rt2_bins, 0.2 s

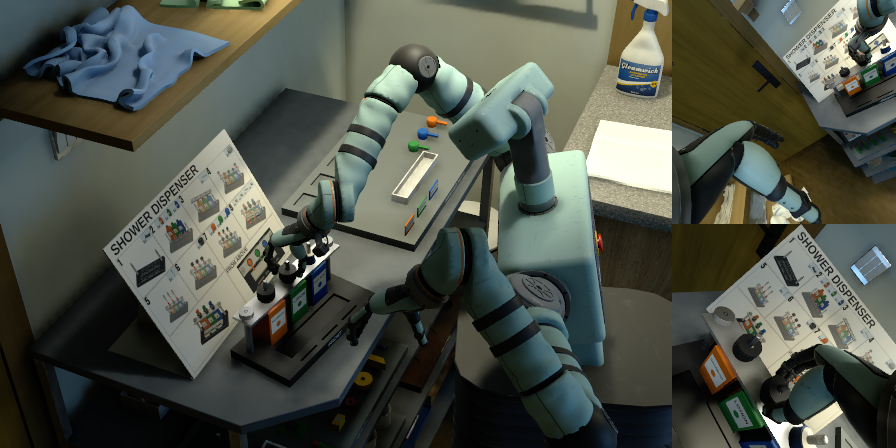R 528 41 131, 0 0 -100, 98 -21 0, 34, tips 12 16 105, 20 63 105, 5 64 105. L 302 383 315, 0 0 -100, -100 0 0, 81, tips 13 10 103, 18 -89 104, 3 -90 105. Base. Camera 203 1411 1329, 13 -78 -61, -99 -15 -2

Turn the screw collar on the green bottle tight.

0 128 128 128 128 128 128 140 128 128 128 128 128 128 128 127 128 128 128 128 128 128 128 0 128 128 128 128 128 128 128 128 128 128 128 128
